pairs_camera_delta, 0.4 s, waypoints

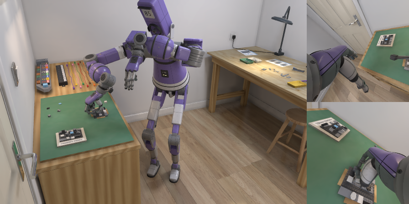R -345 70 1490, 3 90 44, -95 16 -28, 4, tips 18 33 107, 19 59 108, 6 45 63, -10 43 55. L -113 -99 1328, 0 89 46, 31 -43 84, 96, tips 15 12 123, 21 -106 124, 4 -106 125, -13 -107 122. Base. Camera 766, 0 -89 -46

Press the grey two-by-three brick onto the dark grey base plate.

R: position x=+1 y=+4 z=+6 rotation rx=+0.3 ry=+0.4 rz=+0.2 grip=-4 thumb thumb_x=+0 thumb_y=+3 thumb_z=-3 index index_x=+1 index_y=-5 index_z=-3 middle middle_x=+0 middle_y=+0 middle_z=+0 ring ring_x=+0 ring_y=-1 ring_z=+1 | base forward=+0 left=+0 turn_left=+0.0
